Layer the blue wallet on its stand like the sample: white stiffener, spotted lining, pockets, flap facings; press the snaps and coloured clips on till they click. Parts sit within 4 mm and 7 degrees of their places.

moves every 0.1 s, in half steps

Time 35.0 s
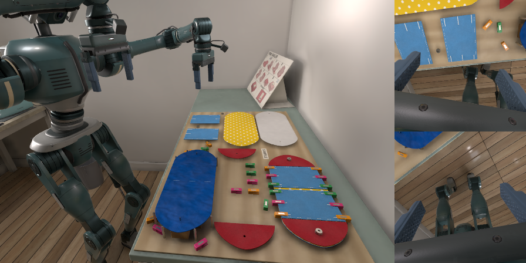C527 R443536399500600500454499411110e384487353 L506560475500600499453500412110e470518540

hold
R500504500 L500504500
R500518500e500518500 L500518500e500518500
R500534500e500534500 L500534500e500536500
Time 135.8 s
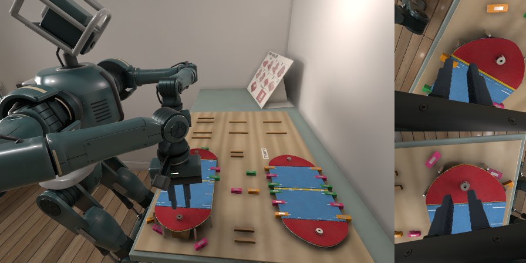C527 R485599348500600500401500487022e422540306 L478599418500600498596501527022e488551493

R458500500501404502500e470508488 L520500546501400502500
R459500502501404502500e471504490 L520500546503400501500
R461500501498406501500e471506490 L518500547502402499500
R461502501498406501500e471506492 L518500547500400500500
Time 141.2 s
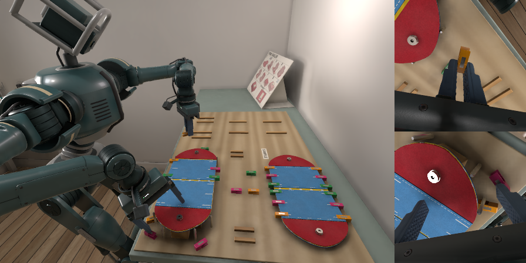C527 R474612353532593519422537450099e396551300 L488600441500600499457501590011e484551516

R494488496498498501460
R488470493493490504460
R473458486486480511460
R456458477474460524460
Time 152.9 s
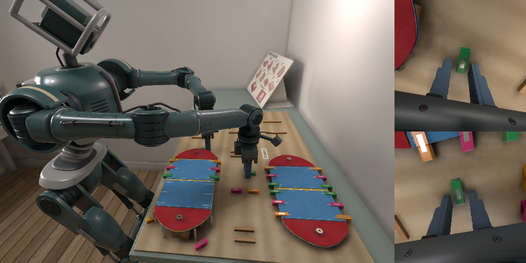C527 R537621402499600500489500401025e472554367 L506621443500600499499501600025e483561515

R500506500500500500475 L500508500500500500475
hold
hold
hold
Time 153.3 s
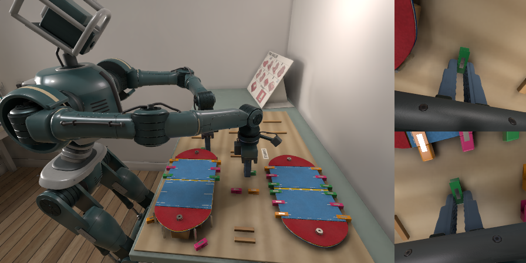C527 R537621402500600500489500401011e472554367 L506621443501600499499501600011e483561515

hold
hold
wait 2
R502486499 L501490502
R498464501 L504470509
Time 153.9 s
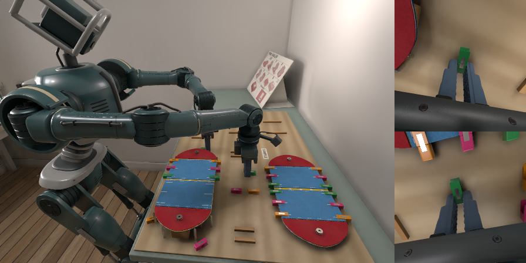C527 R537620402499600500489500401011e472554367 L506620443500600499499501600011e483561515

R483442511 L516450537500502500500
R461438526e494450470 L526446567500504500500e485464552
R432454547 L538450591500506500500
R405474562 L544454603500506500500
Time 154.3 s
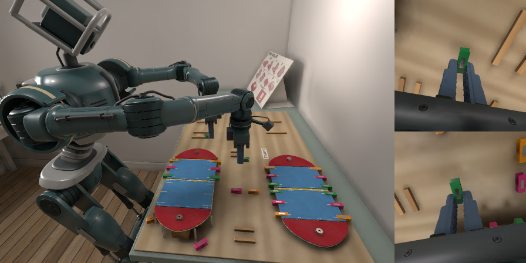C527 R529608407500600500489500401011e470544361 L511609456501600499501501600011e480555525

R393484568 L545456605500506500500
R390484571501502502500 L543458593500506500500
R390484571 L538468542501506502500
R391486573 L530480483501506502500
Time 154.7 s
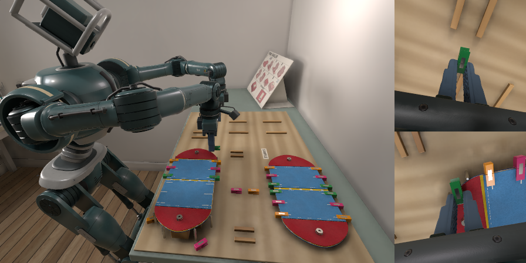C527 R508605420500600500488500401011e469539357 L520601474501600499505501600011e475551534

R390486571e502474526 L521492425502506499500
R388484572e501470535 L517498389501506497500
R390484571500502500500 L515500375500508500500
R396486569 L515500379500506500500
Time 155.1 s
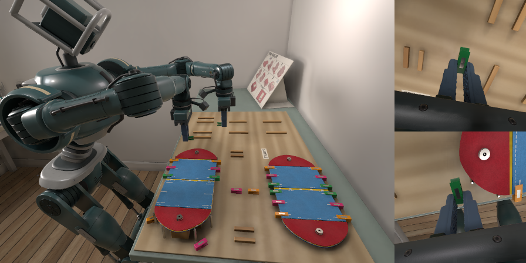C527 R481601437500600499487499401011e469533365 L524599453500600499511501599011e484550516

R415488555 L511500404499504498500
R441490540 L507502432499504498500
R470496521 L504502467
L502500490
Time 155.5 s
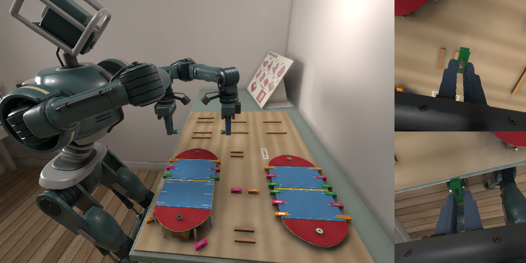C527 R468599446500600499487499401011e469530373 L526600437500600499514501599011e487550502

L500500500
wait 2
R500500500
L501500502
hold
L501500502
hold
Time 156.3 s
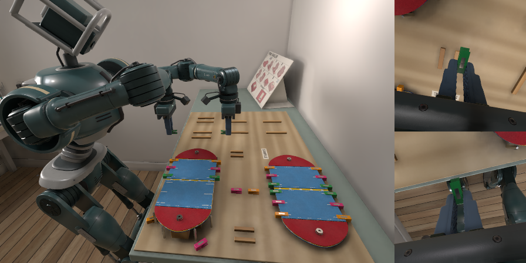C527 R468600446500600499487499401011e469531373 L526599437500600499514501599011e487550502

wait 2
B500499500
B500496500
B500491500
B500485500
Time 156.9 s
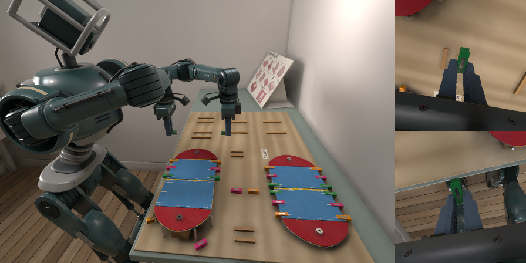C527 R467600444500600499487499401011e469531371 L526600435500600499514501599011e487550501

B500480499
B500477499
B500474499
B500470499
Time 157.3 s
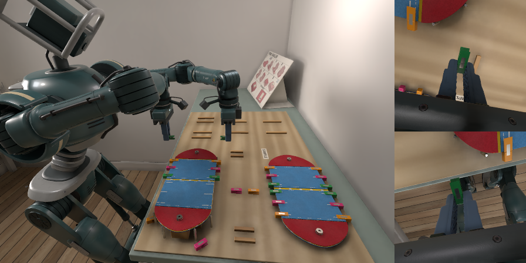C527 R466600433500600499487499401011e468531361 L524600424500600499514501599011e486550491

B500467499
B500465499
B500464499
B500463499
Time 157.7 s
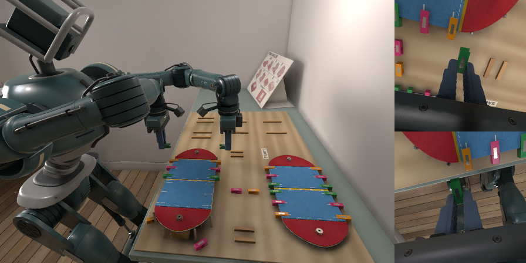C527 R464600417500600499486499401011e465531346 L522600408500600499514501599011e484550476

B500463500
B499464500
B499465499
B500467499
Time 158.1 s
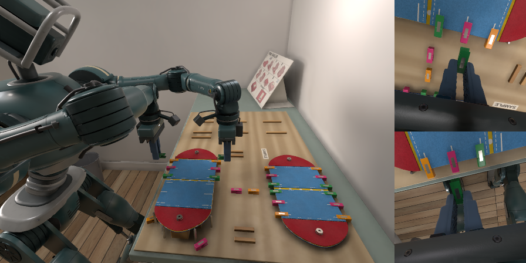C527 R461599401500600499486499401011e463531330 L520599392500600499515501599011e481550460

B500470499
B500473499
B500476499
B500480500
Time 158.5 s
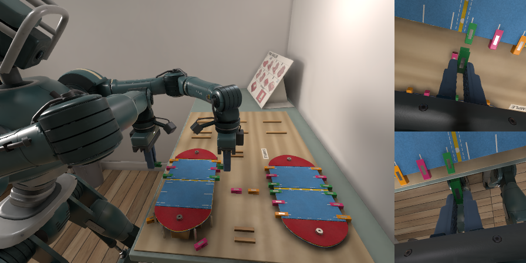C527 R460600390500600499486499401011e461531318 L518599381500600499515501599011e480550447

B500485500
B500489500
B500494500
hold
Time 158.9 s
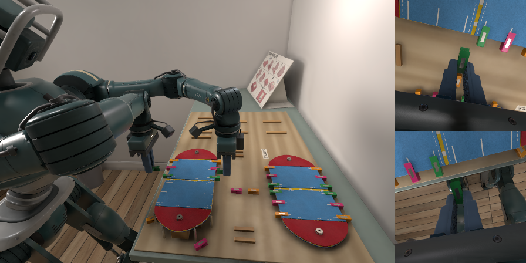C527 R459600386500600499486499401011e460531312 L517599377500600499515501599011e479550442

hold
R501528497 L502528499
R502552495 L500552496
R502558495 L499558494
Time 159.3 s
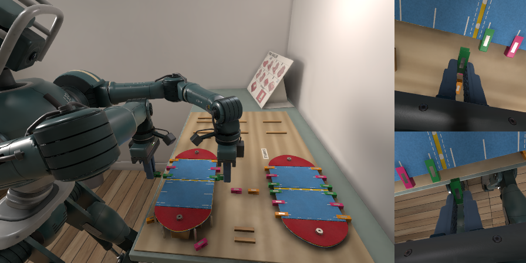C527 R459607385500600499486499401011e461533313 L518607376500600499515501599011e479553442

R505548496 L496546495
R512530497 L488530499
R517512498 L484512503
R517502498 L484502503
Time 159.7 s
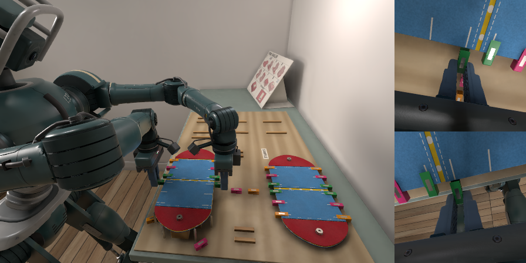C527 R462612385500600499486499401011e462537313 L515612376500600499515501599011e479556443

R513500498 L487500502
hold
R502500499 L498500501
hold
hold
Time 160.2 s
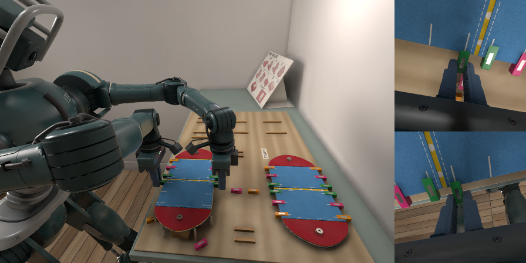C527 R463612385500600499486499401011e462538312 L514612377500600499515501599011e479556444

hold
hold
L499498498
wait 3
R506498499 L491500500
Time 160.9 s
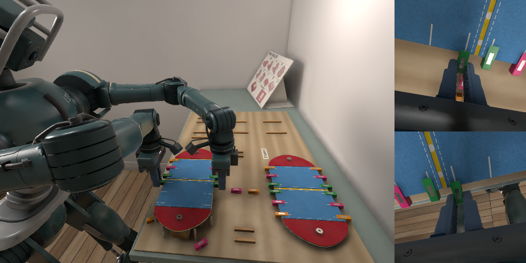C527 R463612385500600499486499401011e462538312 L514612376500600499515501599011e479556444

R514498497 L485500501
R522498496499500498500 L479502503502500504500
R527500496500502496500 L478502504503500505500
R526498494498502492500 L476504505504502507500
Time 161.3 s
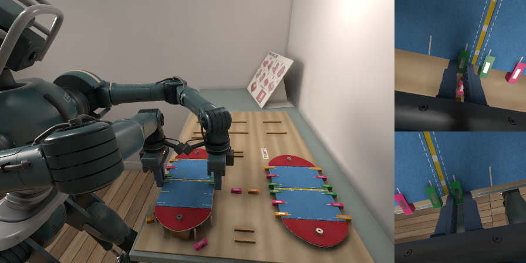C527 R466612384500600499486499401011e462538312 L511612377500600500515500599011e479556445

R534496492498504487500 L469506504503504512500
R539496492498504487500 L465506501504504513500
R542496491497504486500 L463508502505504515500
hold
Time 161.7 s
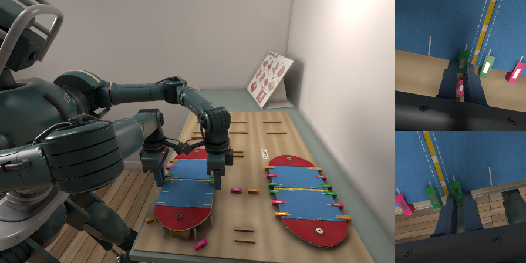C527 R466612384500600499486499401011e462538312 L511612377500600500515500599011e478556446

hold
R529498495500504491500 L476508501503502510500
R516498497500502496500 L487506500500500504500
R504498500499500498500 L496502497498500501500
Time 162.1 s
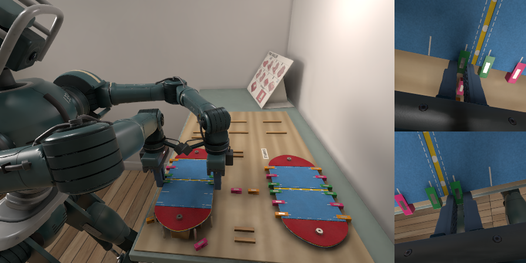C527 R466612384500600499486499401011e462538312 L511612377501600500514500599011e478556446

R496500502500500500500 L503500496497500499500
R494500501501500502500 L504498498
hold
hold
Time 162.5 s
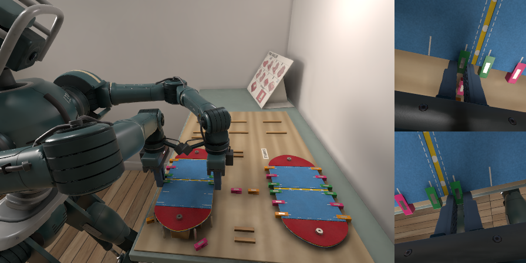C527 R466612384499600499486499401011e462539312 L511612377500600499515501599011e478556446

R496500502500498500511 L504500498499498498511
hold
R498496501500500500500 L502498499500500500500
R500490500 L500492500
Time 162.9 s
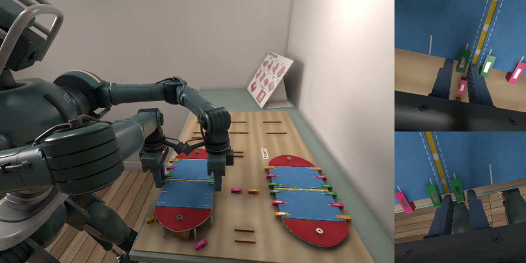C527 R466612384500600499487499401022e462538312 L511612377501600499514501599022e478556446

R497470499 L500476500
R495450494500498500500 L502460499500502500500
R491446469500488500500 L506448499500514500500
R489454436500474500500e483470437 L511446499500530500500
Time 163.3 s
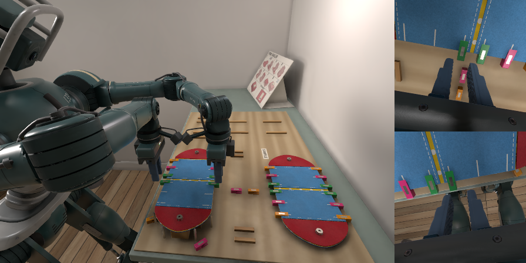C527 R464602380500600499493499400022e461534308 L512603377501600499522501598022e479553445

R484472403500458500500 L516464501501556502500
R480492385500450500500 L521486501500578500500
R483502401498458501500 L522498500500590500500
R487502433498470501500 L524500499500594500500
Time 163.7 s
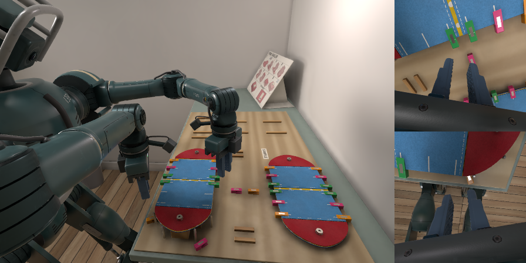C527 R461600360501600500522500402022e454532286 L516599377500600499566500575022e479550443

R493500463498482501500 L525500501500596500500
R498500483 L526500503500596500500
R499500494500498500500 L523500502500596500500
L523500502500596500500
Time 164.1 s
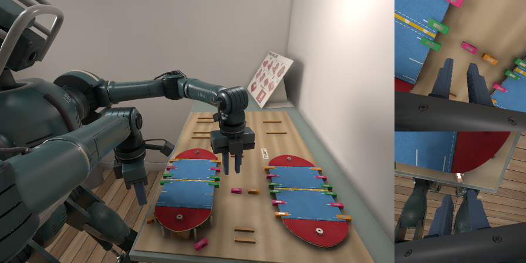C527 R460600355500600500530499405022e451533281 L521599377500600499600500504022e479550440

L525500501499596498500
L525500501499596498500
L525500501500596500500
L525500501500596500500
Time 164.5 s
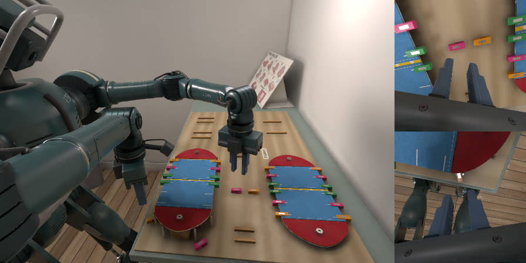C527 R460600355500600499530499405022e451533281 L527599377500600499578500437022e480550437

L523500502500596500500
L523500502500596500500
L525500501502596499500
L524500499501590497500
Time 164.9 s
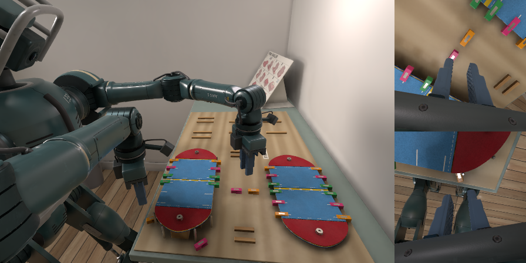C527 R460600355500600499530499405022e451533281 L532600377500600500518500402022e480550433

L518500500499570498500
L512500501500548500500
L504500500500526500500
L502500499500512500500
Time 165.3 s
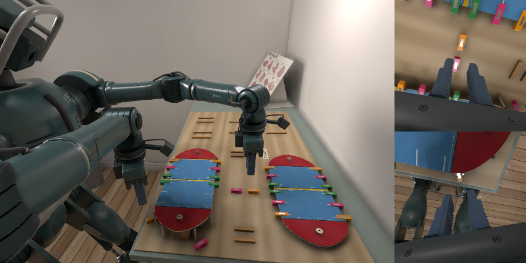C527 R460600355500600499530499405022e451533281 L534600377501600499487499401022e480549430

hold
L500500500
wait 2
R500532500500502500503 L500530500500498500503
R500562500500504500500e511526508 L498562501
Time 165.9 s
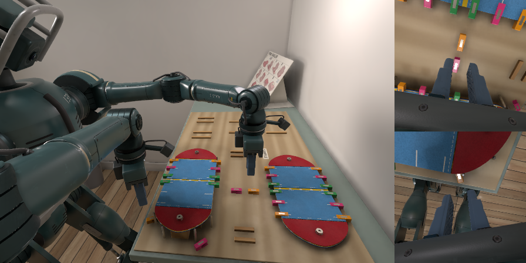C527 R460602355501600499529499404023e452534281 L534602377501600499486499401024e480551430

R500576500e512530510 L501578502500498500500
R500574500500502500500e512536510 L501574502500498500500
R500560500 L500560500
R500542500 L500544500
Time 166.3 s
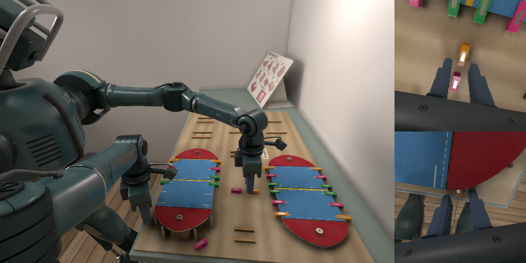C527 R460617355500600499528499404025e454542283 L534617378500600499488499401025e480558430

R500526500 L500526500
R500514500 L500514500
R500506500 L499506498
hold
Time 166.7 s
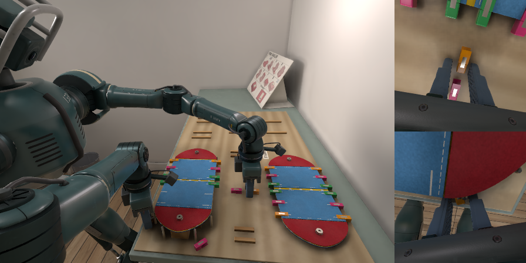C527 R460621355500600499528499404024e455544283 L534621378500600499488499401024e479560430

hold
R500506500500500500475 L500504500500500500475
hold
hold
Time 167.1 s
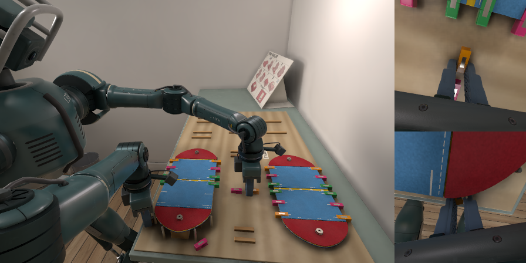C527 R460621355501600500528499404011e455544283 L534621378501600499488499401011e480560430

hold
hold
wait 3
R498502501
R495500504
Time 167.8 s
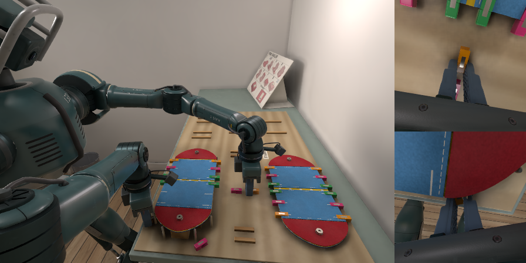C527 R460621355501600500528499404011e455544283 L534621378501600499488499401011e480560430

R490496507
R486490509
R489470505
R495450503
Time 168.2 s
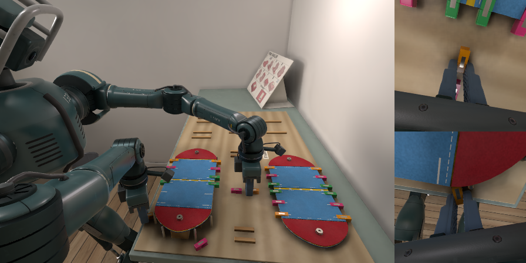C527 R458618357501600499528499404011e455542284 L534621378501600499488499401011e480560430

R500430500
R503420496500506500500 L500502500
R511432481500526500500 L500486500
R523454464500550500500 L496466502
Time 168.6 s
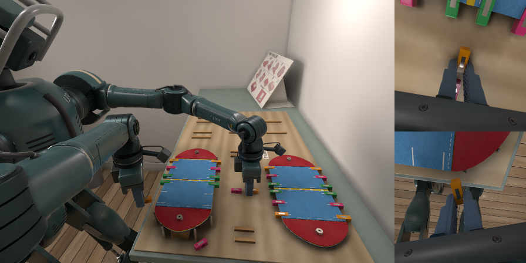C527 R458602355501600499519499402011e452534281 L534620378500600499488499401011e480559430

R534476450500572500500e470478461 L482446500
R540490440501586502500 L462440499
R544496434501592502500 L428452493
R543496432500592500500 L397470490
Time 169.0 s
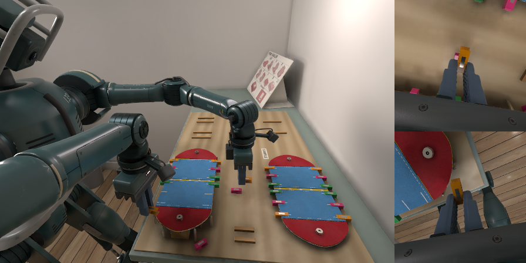C527 R467599343500600500460500409011e445532272 L526608377501600499488499401011e480554438

R542496435497592499500 L381478489501502502500
R542496435498594501500e473496471 L378480488
R542498435500594500500e472494474 L378482488
R544498443499592498500e479496479 L377482489
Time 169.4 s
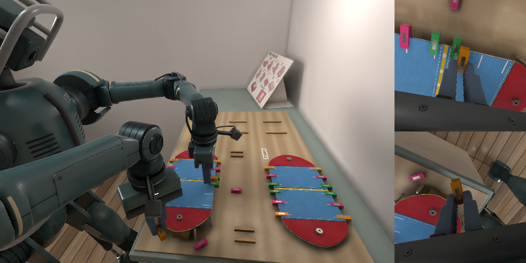C527 R476598328499600500410499457011e438531265 L500604375501600499487500401011e478553448

R547498473499592498500e502494504 L374482488
R553498508500592500500e526490530 L377482489
R559500544500592500500e544488554 L378482488499502503500
R563500570500594500500 L385482487
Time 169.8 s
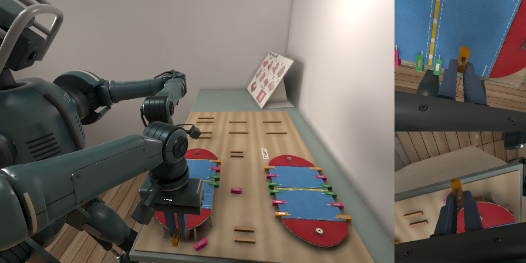C527 R487597329499600500403499525011e443530270 L473600373501600499486499401011e478551448

R563500578499594498500 L411486490
R561500579499592498500 L439492494501500502500
R564500580502592499500 L467496496
R564500580502594499500 L485498496
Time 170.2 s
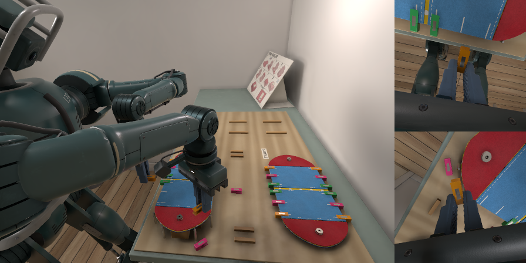C527 R501597346499600500443499582011e454529289 L458598371501600499486499401011e479550444

R563500578499594498500
R559500576499588498500
R546500558501568497500
R529502537502546499500
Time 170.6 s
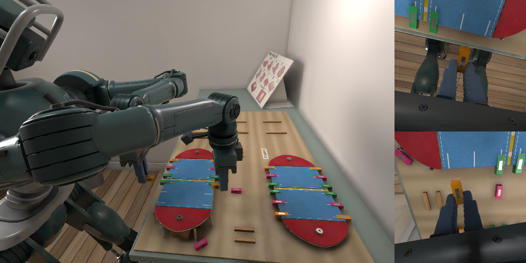C527 R512597361499600500497500600011e460532309 L458597371500600499486499401011e479550444

R516500519500524500500
R508500507500510500500
hold
R500500500
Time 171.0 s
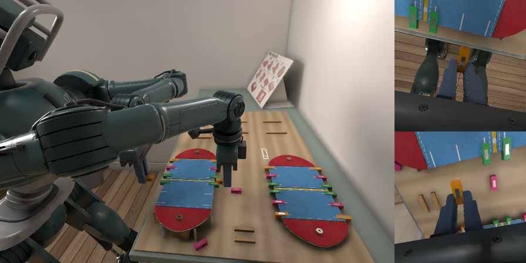C527 R515597364499600500514500599011e461533314 L458597371500600499486499401011e479550444

hold
hold
R497526484e500502487 L497526484
R495554467 L496554469
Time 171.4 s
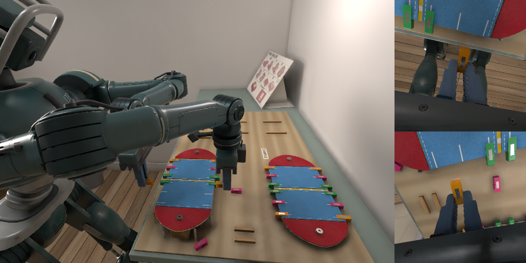C527 R515601362499600500513500599011e461533313 L457601369500600499486499401011e479551442

R495566462 L496564464
R492560470 L498558468
R488538484 L506538479
R482516495 L514518491
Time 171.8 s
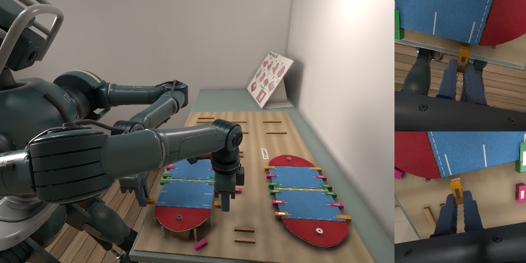C527 R513612357499600501513499599011e461537306 L458612363500600499486499401011e480557436

R482504500 L519504498
R487500502 L515500499
R494500501
hold
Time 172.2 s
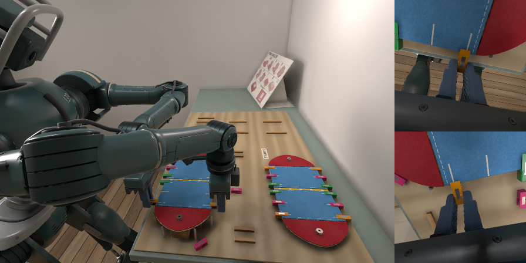C527 R510612357499600500513500599011e461536305 L460612363500600499486499401011e480557436

R498500501
hold
R498500501 L502500499
R492500502 L508500498
R486500503 L515500499
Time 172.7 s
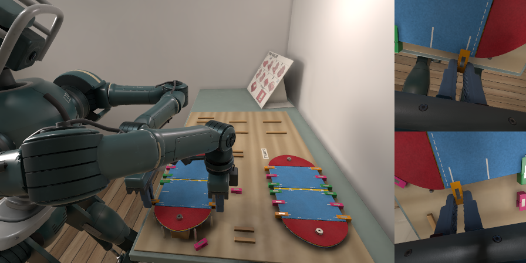C527 R509612357499600500513500599011e460536304 L462612363500600499486499401011e480557436

R479502502499500503500 L521500498499500498500
R475502503498498505500 L525498497499500494500
R473504504500498509500 L526498498500498491500
R464506509500496513500 L532496498499496489500
